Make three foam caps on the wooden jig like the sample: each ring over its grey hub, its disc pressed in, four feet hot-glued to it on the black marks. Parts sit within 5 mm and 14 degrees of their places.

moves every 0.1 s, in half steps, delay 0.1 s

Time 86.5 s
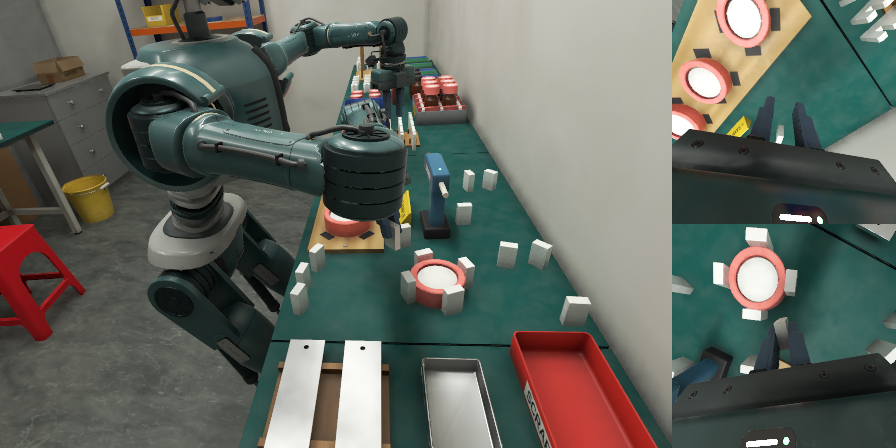C531 R510604407518594470413501450013e504542348 L530586522500600500591500541025e472535570

R432538543502528501500e529492568
R457560527502518501500
R480562513501508502500
R494552507
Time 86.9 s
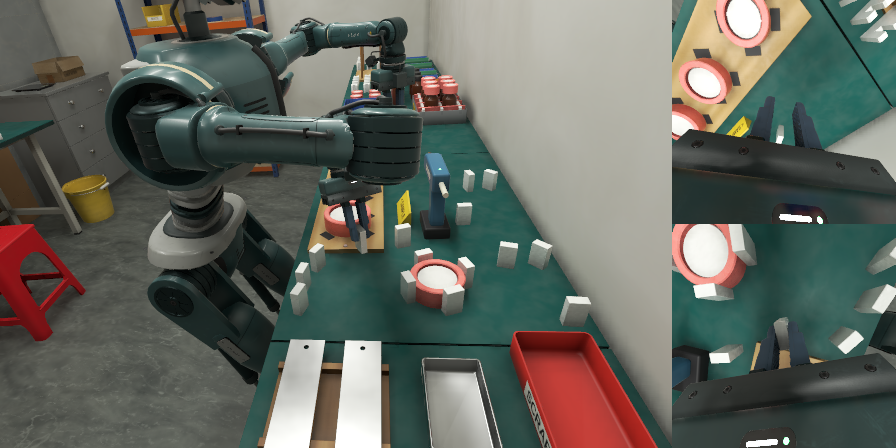C531 R500615413513594468407500464013e508545359 L530586522500600500591500541025e472535570

R499542502500500500500
R500532500
R500518500
hold
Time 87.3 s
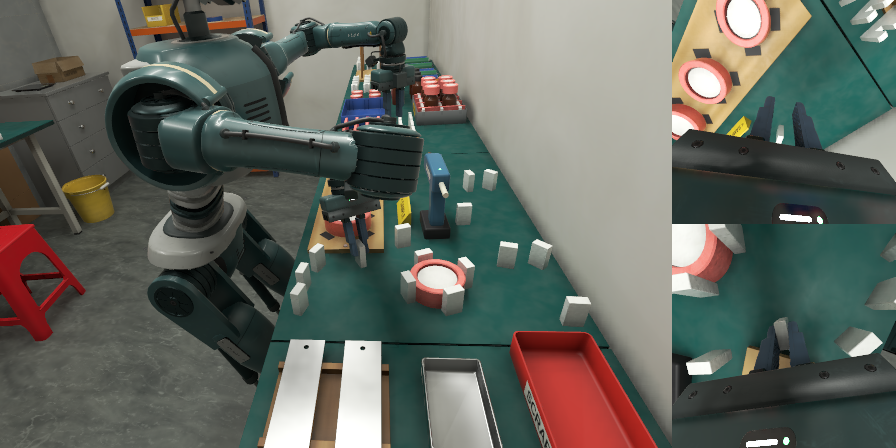C531 R499622413513594468407500464013e508549360 L530586522500600500591500541025e472535570

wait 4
R502498501
hold
hold
hold
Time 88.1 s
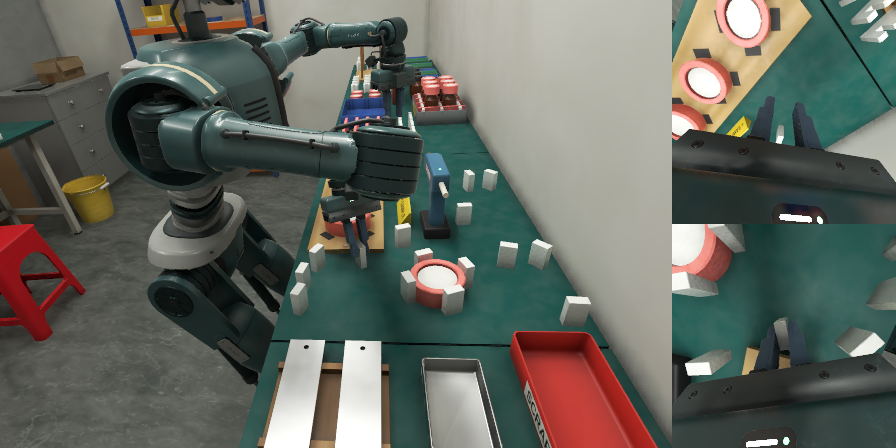C531 R500622413513594468407500464013e508549360 L530586522500600500591500541025e472535570

R501500498500500500517
hold
R498500499
hold
hold
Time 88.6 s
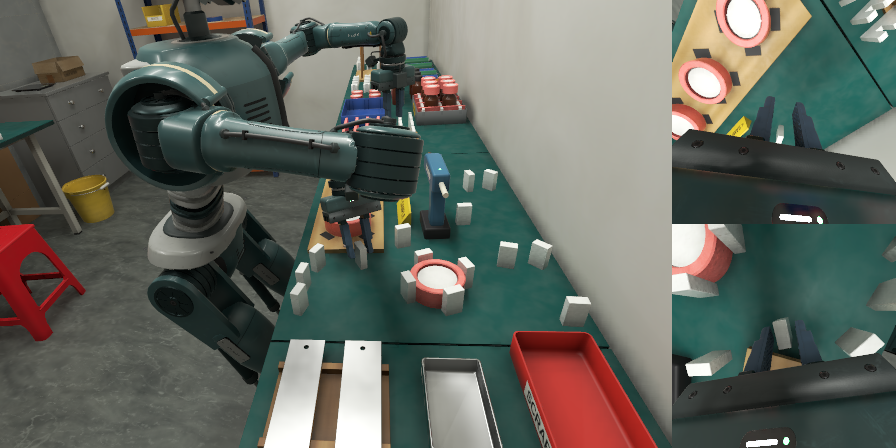C531 R500622413513594468407500464030e508549360 L530586522500600500591500541025e472535570

hold
R497474510
R495446517500502500500
R501426519504510501500
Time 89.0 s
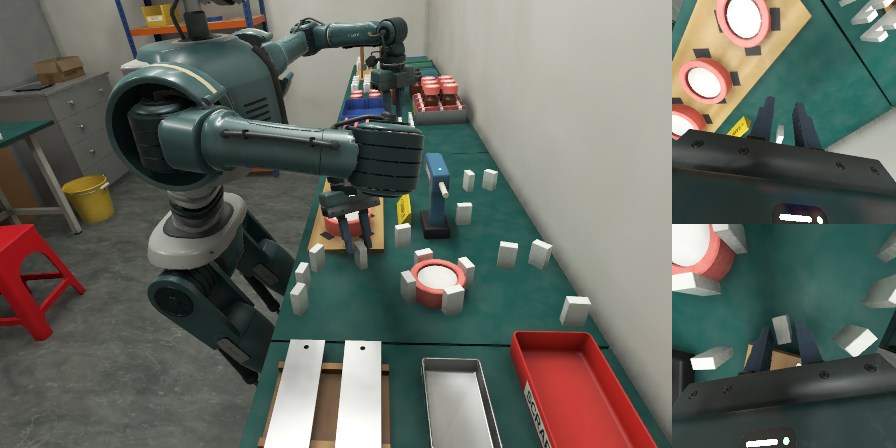C531 R499616415513594468407500464030e509546361 L530586522500600500591500541025e472535570

R516420509508522502500
R545448479513542504500
R573484454520560503500
R587500441523568500500e456506411
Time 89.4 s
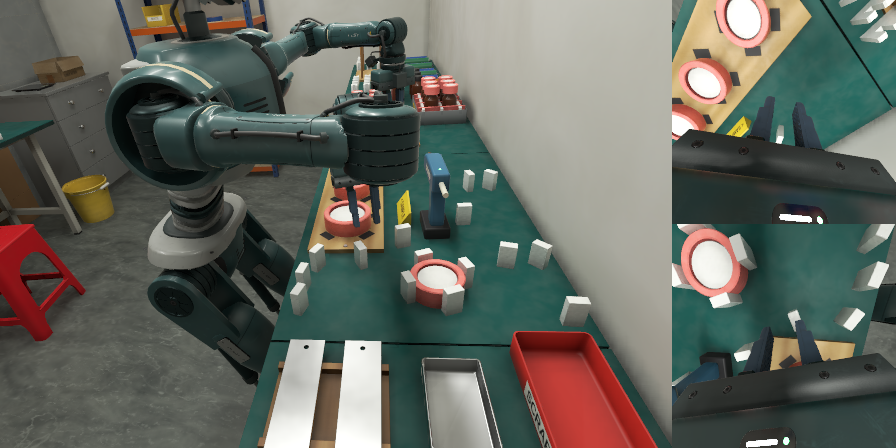C531 R508604412502597476400500494030e504541350 L530586522500600500591500541025e472535570

R590500440523570498500e456506421
R591500442522570494500e458506436
R593500441522570489500e463506448
R593500441520570487500 Le500498500
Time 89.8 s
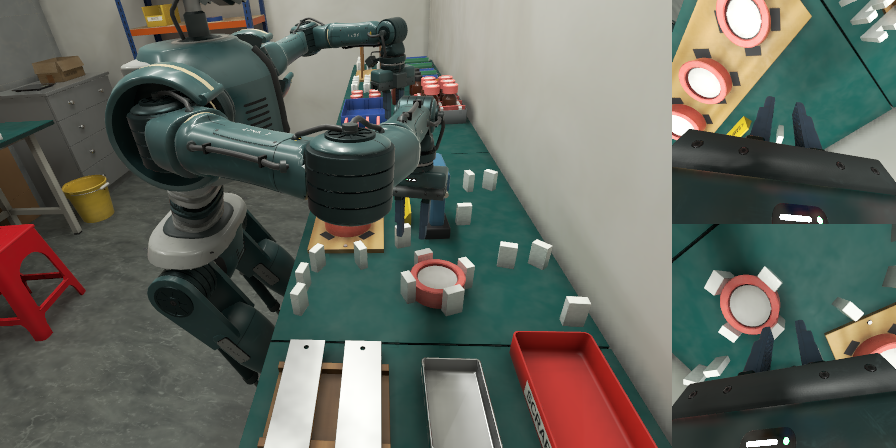C531 R529604398497600494412500547030e495543335 L530586522500600500591500541025e472535570

R595500442519570485500
R598498440516568482500
R596500438514568481500
R599498436510570478500
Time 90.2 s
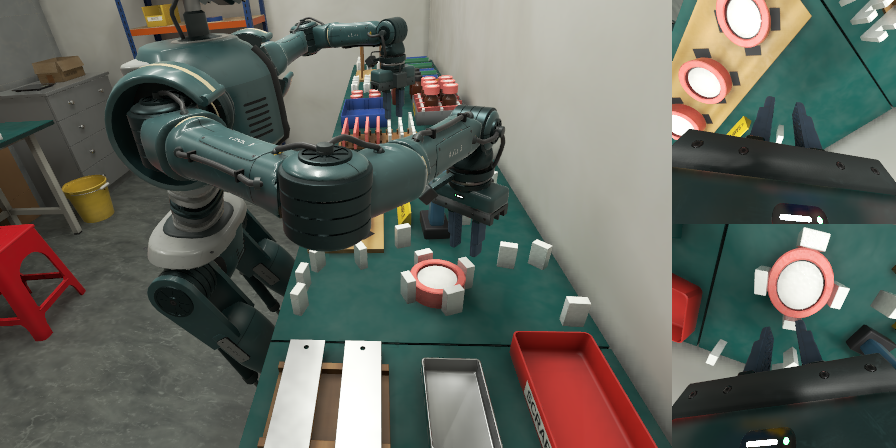C531 R551604385510599506449500586030e491545330 L530586522500600500591500541025e472535570

R598498438506570477500
R594496439505566476500
R589498442502560478500e513500514
R571498454499548481500e516494517
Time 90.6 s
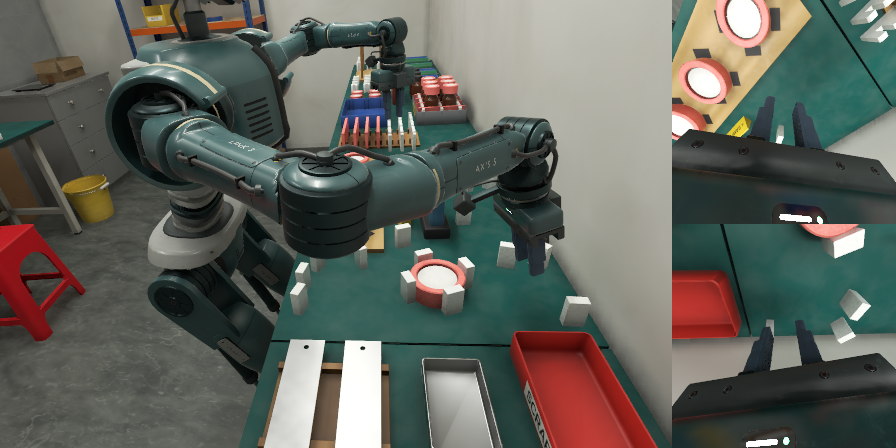C531 R572603371528596501497500600030e492546332 L530586522500600500591500541025e472535570

R551496467498536485500e511502513
R527498485498520491500e509502511
hold
R500500500
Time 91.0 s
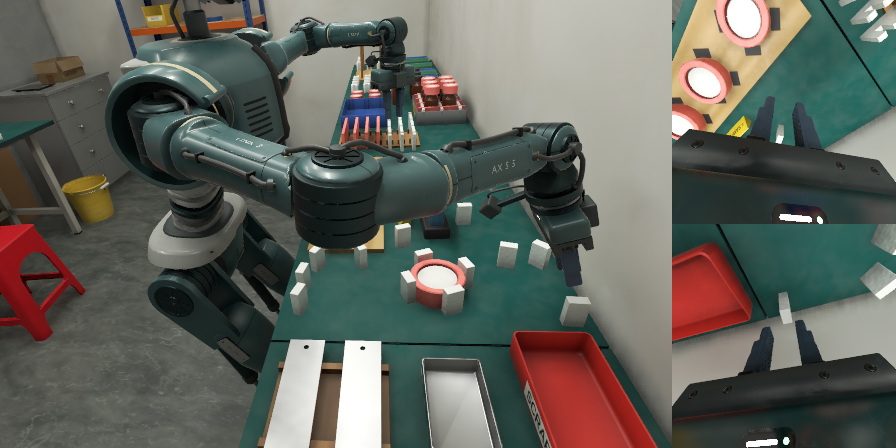C531 R579603366534594495515500599030e494546334 L530586522500600500591500541025e472535570

hold
R502504501
R512526501
R525552501
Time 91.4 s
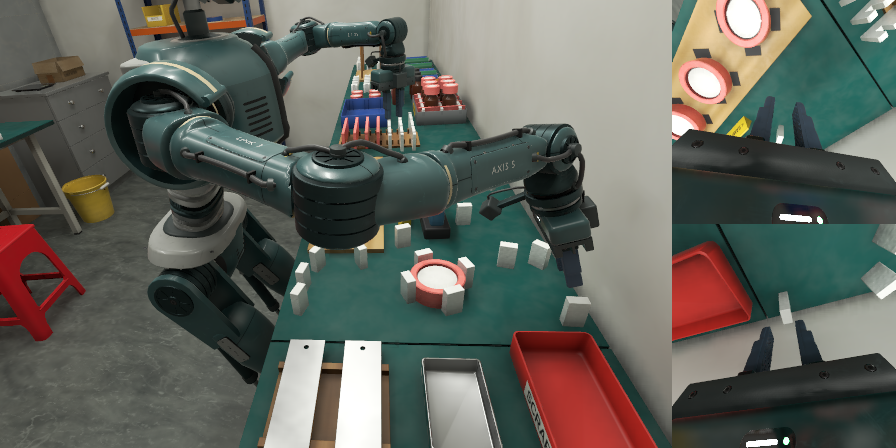C531 R580606366534594495515500599030e495547335 L530586522500600500591500541025e472535570

R530566498
R526568497
R519558497
R515542498
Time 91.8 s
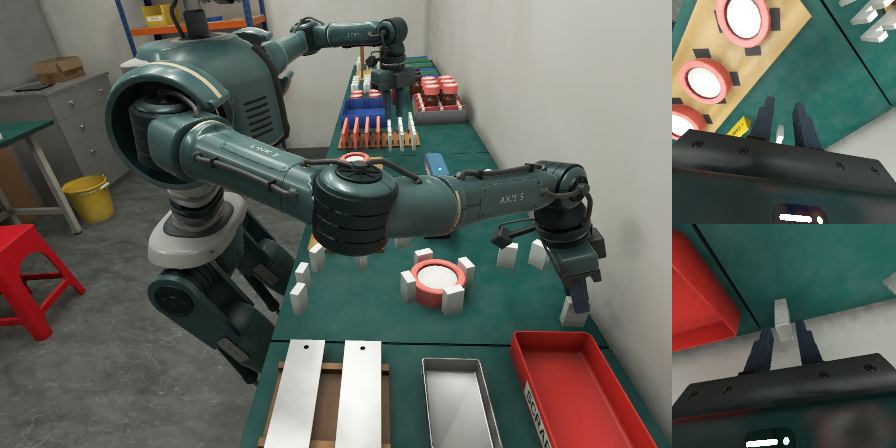C531 R586620366533594495515500599030e498554341 L530586522500600500591500541025e472535570

R509522498
hold
hold
hold
R500500500500500500496
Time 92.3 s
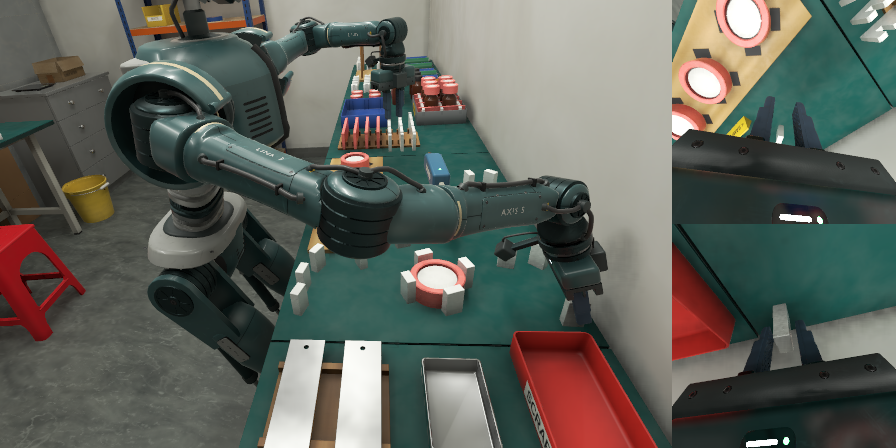C531 R587623366534594495514500599030e499556343 L530586522500600500591500541025e472535570

hold
R500500500500500500496
hold
R500500500500500500496
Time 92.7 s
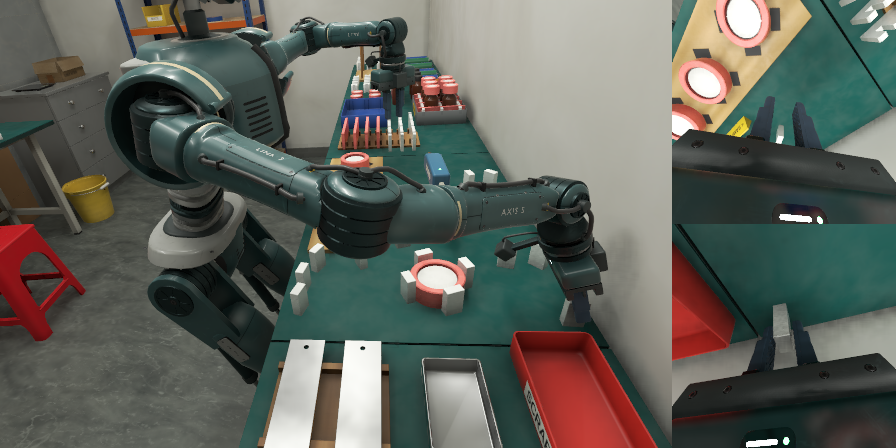C531 R587623365534594495515500599024e499556343 L530586522500600500591500541025e472535570

hold
R500500500500500500496
hold
R500500500500500500496
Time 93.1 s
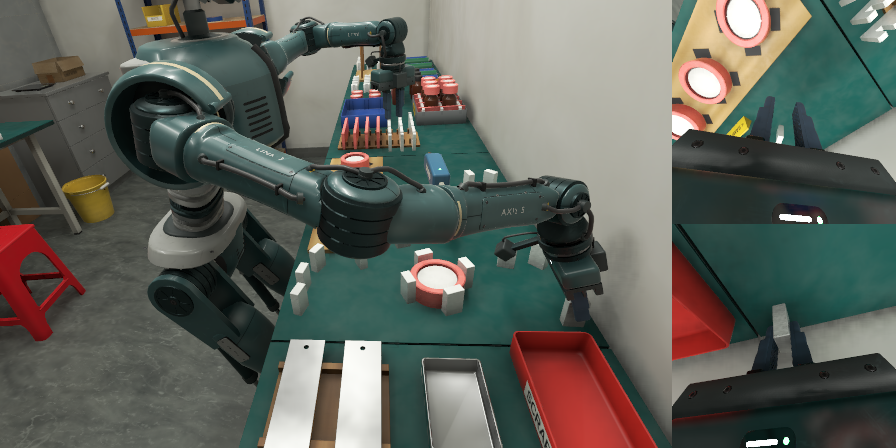C531 R587623365534594495515500599016e499556343 L530586522500600500591500541025e472535570

hold
hold
hold
hold
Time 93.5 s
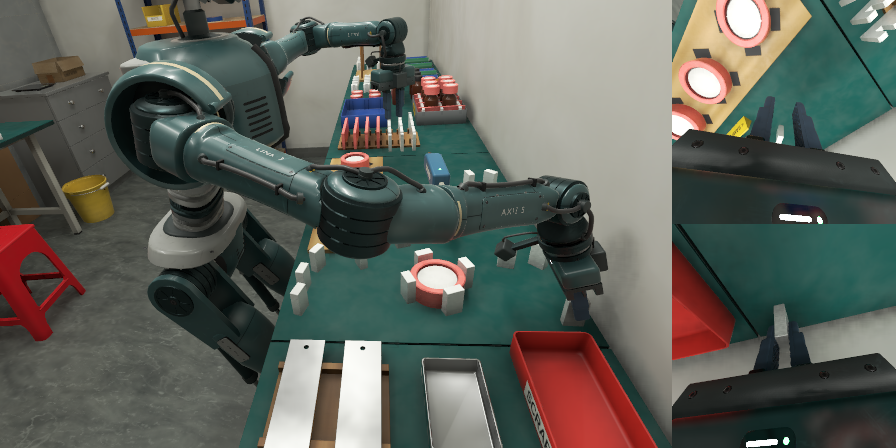C531 R587623366534594495514500599014e499556343 L530586522500600500591500541025e472535570

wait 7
R500470500
R497440503e496464484
R482420514500504500500 L500500500
R462420525500508500500
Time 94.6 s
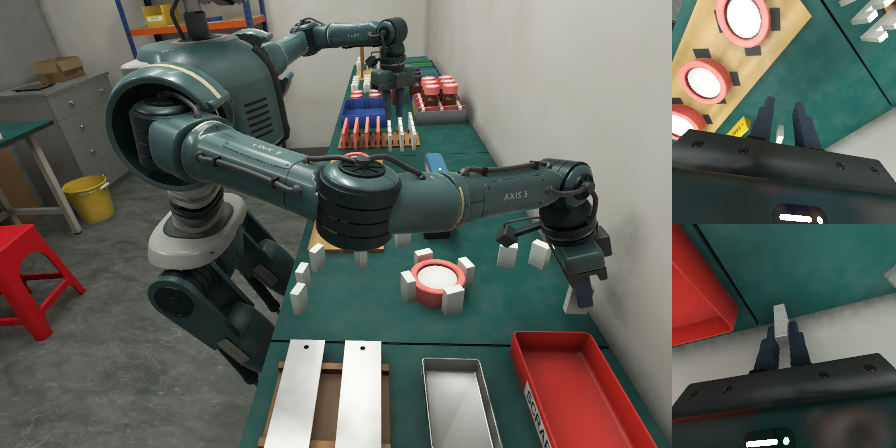C531 R585612367534594494516500599014e498550340 L530586522500600500591500541025e472536570

R436446542500514500500
R413482557500518500500
R404498562500520500500
R401500564500522500500e489492487
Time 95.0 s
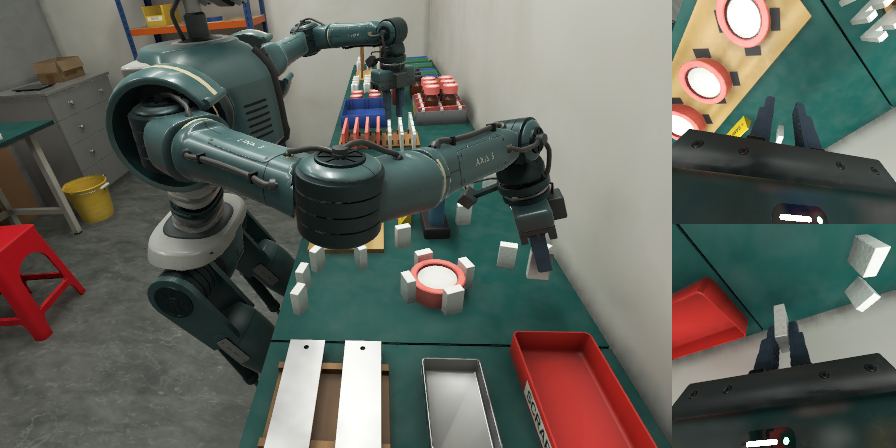C531 R568604378533594490528500596014e493546333 L530586522500600500591500541025e472535570

R403502564500522500500
R403502564500520500500
R401502566501520502500
R403502564501520502500
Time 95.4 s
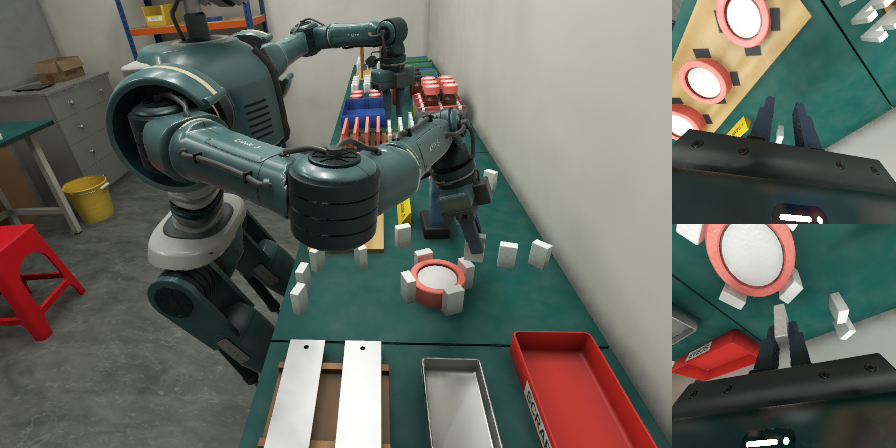C531 R546604392531594485542500591014e494546333 L530586522500600500591500541025e472536570

R403502564500520500500e523506529
R402502566500522500500e530502540
R406506563500520500500
R413516557500518500500
